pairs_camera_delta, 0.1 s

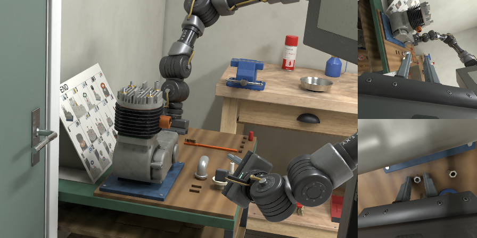R -39 114 1953, -13 99 11, -96 -15 22, 28. L 112 108 1362, -35 -23 91, 54 -84 0, 30. Base. Camera 1542, 8 -95 -31

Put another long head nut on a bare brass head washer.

R: position x=+0 y=+0 z=+0 grip=-28 | L: position x=+0 y=+0 z=+0 | base forward=+0 left=+0 turn_left=+0.0
